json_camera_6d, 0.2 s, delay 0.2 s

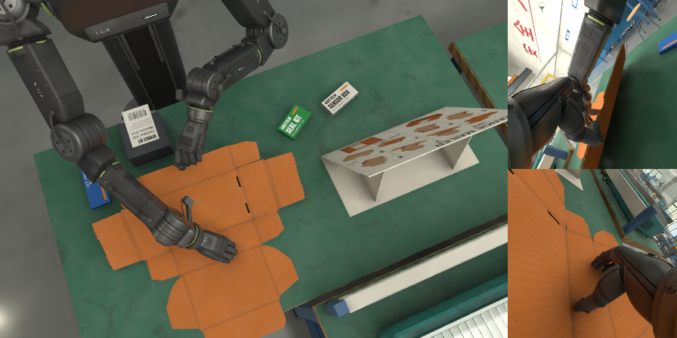R -97 203 1104, 0 31 95, 95 28 -9, 69, tips 12 -2 104, 17 81 105, 4 78 104, -10 81 102, -24 82 89. L -158 -18 1033, 5 70 71, 44 -66 61, 26, tips 10 -14 89, 13 -68 92, 5 -37 63, -8 -34 56, -18 -33 50. Base. Camera 1927, 0 -30 -95
{"right": {"position": [-0.097, 0.203, 1.104], "rotation": [0.297, -0.907, 0.298, 0.955, 0.283, -0.089], "gripper": 0.069, "thumb": [0.012, -0.002, 0.104], "index": [0.017, 0.081, 0.105], "middle": [0.004, 0.078, 0.104], "ring": [-0.010, 0.081, 0.102], "little": [-0.024, 0.082, 0.089]}, "left": {"position": [-0.158, -0.018, 1.033], "rotation": [-0.898, -0.278, 0.341, 0.436, -0.660, 0.612], "gripper": 0.026, "thumb": [0.010, -0.014, 0.089], "index": [0.013, -0.068, 0.092], "middle": [0.005, -0.037, 0.063], "ring": [-0.008, -0.034, 0.056], "little": [-0.018, -0.033, 0.050]}, "base": [0.000, 0.000, 0.000]}

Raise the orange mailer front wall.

{"right": {"position": [-0.100, 0.208, 1.121], "rotation": [0.293, -0.910, 0.294, 0.956, 0.282, -0.081], "gripper": 0.054, "thumb": [0.014, 0.005, 0.105], "index": [0.019, 0.081, 0.105], "middle": [0.003, 0.073, 0.106], "ring": [-0.010, 0.081, 0.102], "little": [-0.024, 0.082, 0.089]}, "left": {"position": [-0.152, -0.008, 1.022], "rotation": [-0.897, -0.281, 0.342, 0.440, -0.656, 0.614], "gripper": 0.027, "thumb": [0.008, -0.013, 0.089], "index": [0.013, -0.068, 0.092], "middle": [0.005, -0.037, 0.063], "ring": [-0.008, -0.034, 0.056], "little": [-0.018, -0.033, 0.051]}, "base": [0.000, 0.000, 0.000]}
